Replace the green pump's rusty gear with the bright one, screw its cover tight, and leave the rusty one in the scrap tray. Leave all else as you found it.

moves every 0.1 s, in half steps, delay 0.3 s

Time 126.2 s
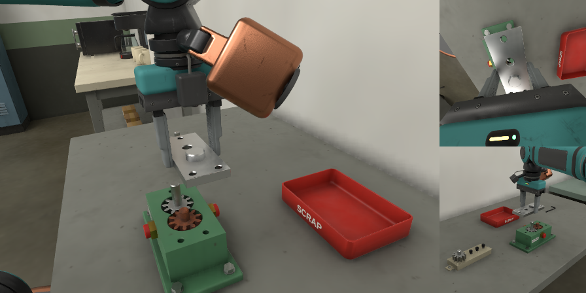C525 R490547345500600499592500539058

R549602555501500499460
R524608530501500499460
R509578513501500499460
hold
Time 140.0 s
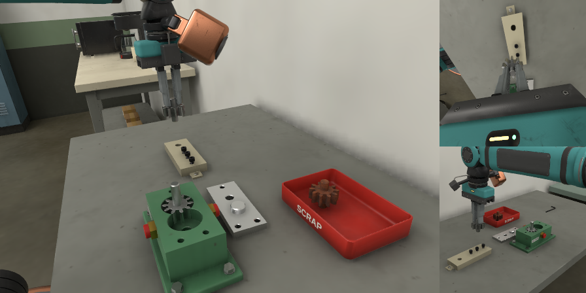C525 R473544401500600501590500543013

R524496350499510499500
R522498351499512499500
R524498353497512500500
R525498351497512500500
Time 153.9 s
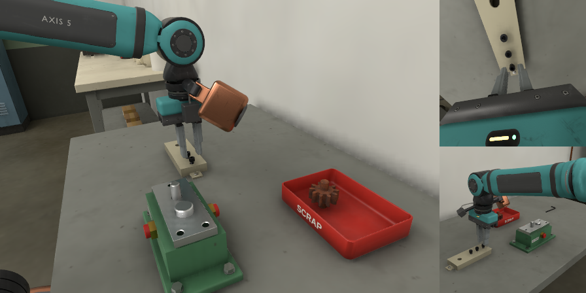C525 R481572396500600500592500538022

hold
hold
R497498500500500500478
hold
hold
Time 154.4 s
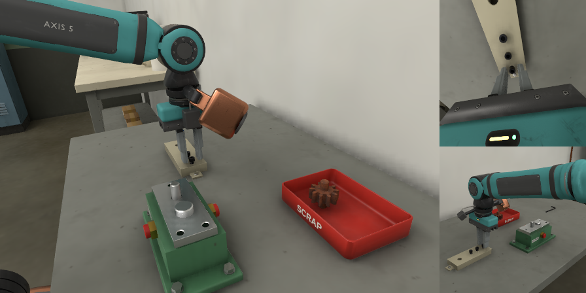C525 R481574396500600500592500538022

hold
R499496499
R499484499
R499470499500496500500
R497452500500476500500
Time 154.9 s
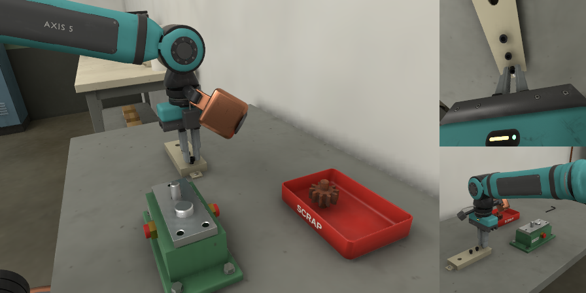C525 R481574396500600500592500538012

R499438501500448500500
R497428500500412500500
R499424499500382500500
R497424494500364500500
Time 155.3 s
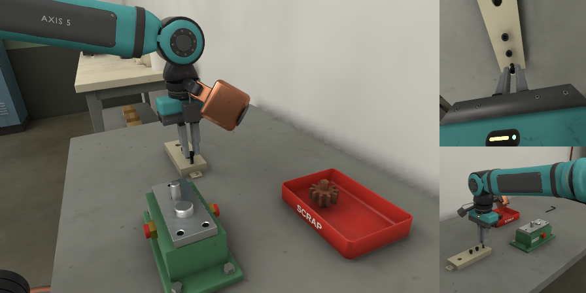C525 R481570396500600500590500544012

R496426487501356499500
R497434473501356499500
R495446459501358499500
R495462446500360500500
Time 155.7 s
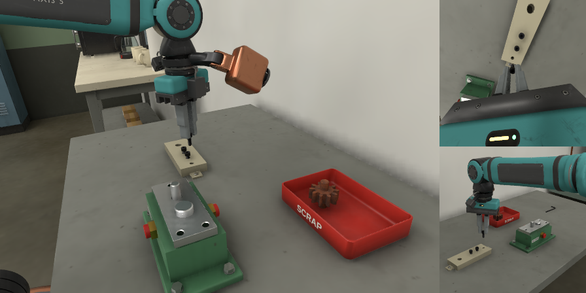C525 R481558396500600500549500587012

R493474439500362500500
R494482433500362500500
R492488432500364500500
R491490430499364501500
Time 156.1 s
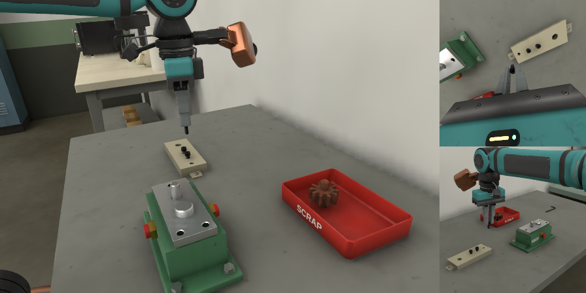C525 R480551390500600500475500597012

R493492429499364501500
R493490429499362501500
R493490429500362500500
R491490430500362500500
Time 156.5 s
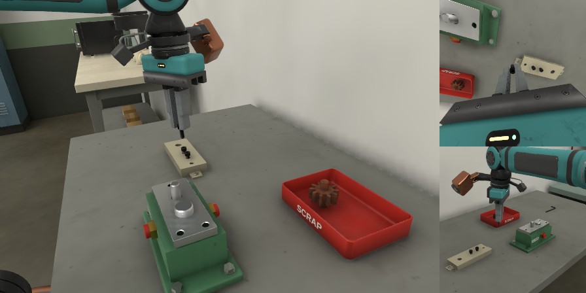C525 R479549379500600500416500555012

R493490429499362501500
R494492430499364501500
R494496430499364501500
R492500432499364501500
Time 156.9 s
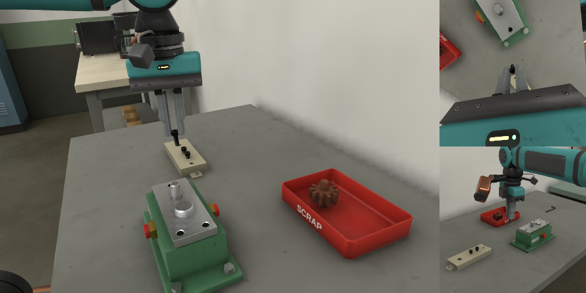C525 R478548368500600501401500484012

R493512439497374500500
R493528450497390500500
R495532467497420500500
R497524481
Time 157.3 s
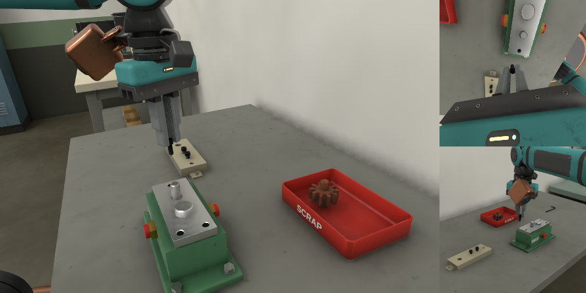C525 R477547358500600501437500422012

hold
hold
R497500500500498500500
hold
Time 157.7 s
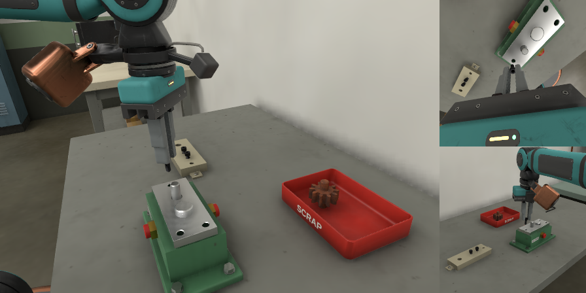C525 R477552352500600500475500403012

R497498500
R499506499
R499518499500498500500
R499528499
R499530499
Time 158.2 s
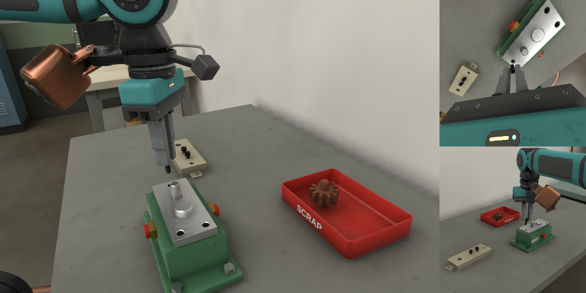C525 R477552352500600499476499403012

R499528499
R499526499
R497524500
R497522500
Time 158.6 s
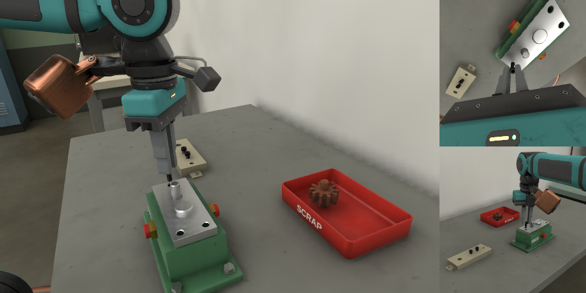C525 R477556352500600499477499403012

R497516500
hold
hold
hold
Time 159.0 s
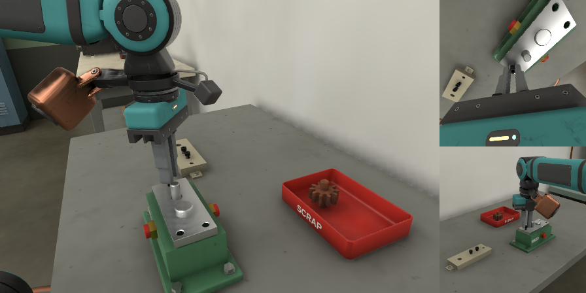C525 R477560352500600499477499403012

R497502500500546500500
R497502500500594500500
R497502500501632499500
R497502500501648499500
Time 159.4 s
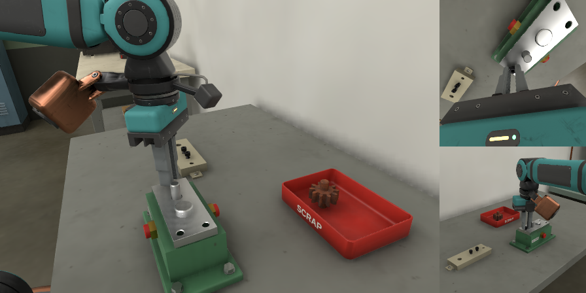C525 R477561352500600499477499403012

R499502501501654499500
R499502501501656499500
R499502501501656499500
R499500501501656499500
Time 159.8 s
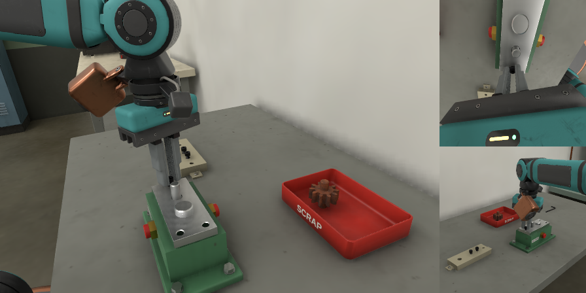C525 R477561352500600499422499438012

R499500501501656499500
R499500501501656499500
R499500501501656499500
R499500501500656497500
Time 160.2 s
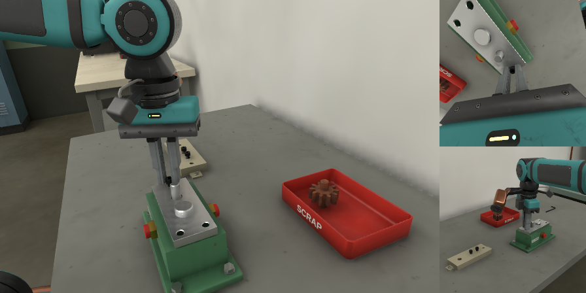C525 R477561352499600500401499516012

R499500501499656499500
R499500501499656499500
R500500500499658499500
R500500500499658499500
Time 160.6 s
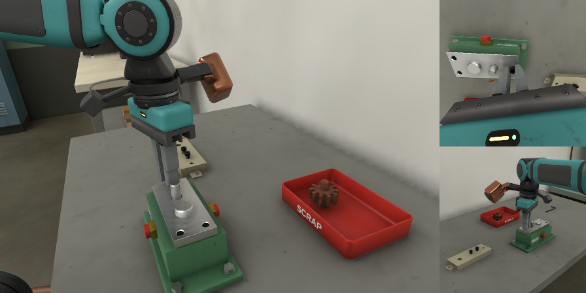C525 R477561352499600500445499584012

R500500500499656499500
R500500500499656499500
R500500500499656499500
R500500500499656499500
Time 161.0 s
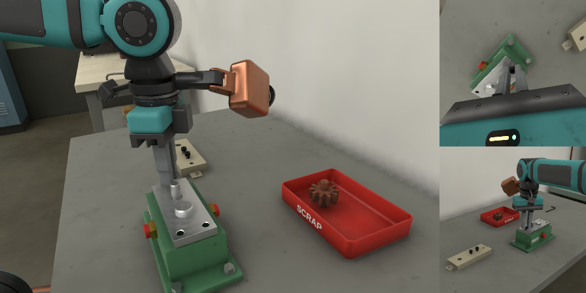C525 R477561352499600500526500597012

R500500500499656499500
R500500500500656500500
R499500499500658500500
R499500499500658500500
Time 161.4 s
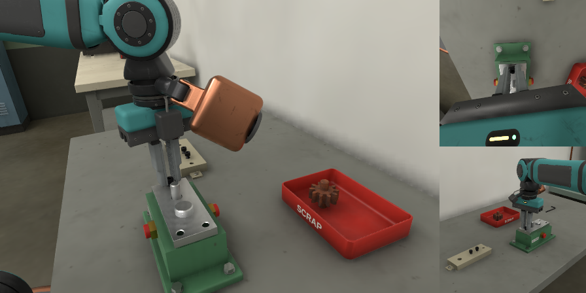C525 R477561352500600500589500546012

R499500499500656500500
R497498500500656500500
R497498500500656500500
R497498500500648500500
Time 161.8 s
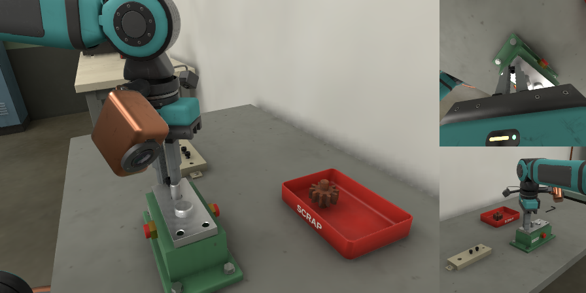C525 R477561352500600500594500465012

R497498500501610501500
hold
hold
hold
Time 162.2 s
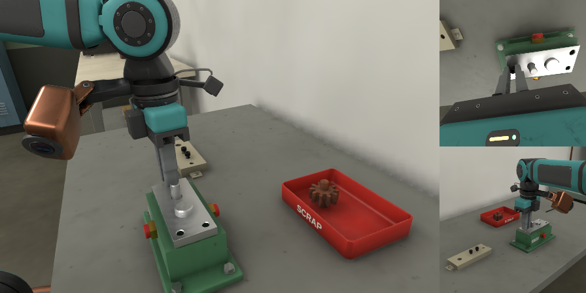C525 R477561352501600500538499408012

R497498500500504500500
hold
hold
hold
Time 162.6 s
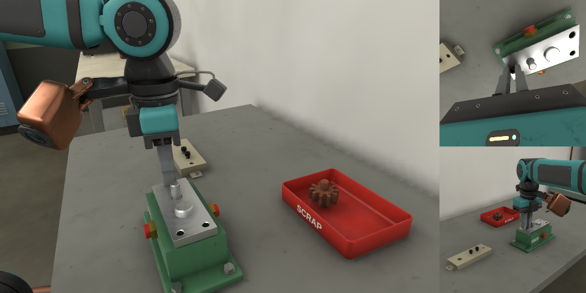C525 R477561352500600500520500402012

R497498500500500500510
R497498500500500500507
hold
hold
R500498500500492500500
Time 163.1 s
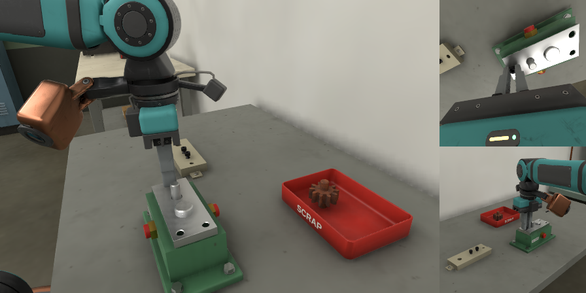C525 R477561352500600500520500402017

R500498500500454500500
R499498499500412500500
R497498500500376500500
R497498500500360500500
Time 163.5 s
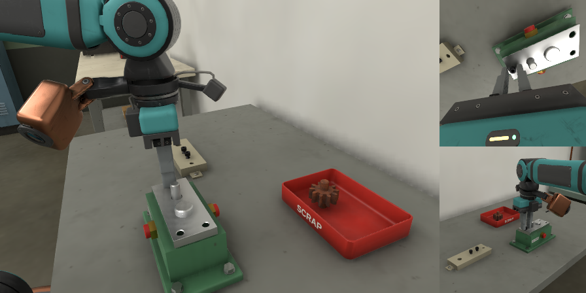C525 R477561352500600500522500402019

R497498500500354500500
R497498500500352500500
R497498500499350499500
R497496500500350497500
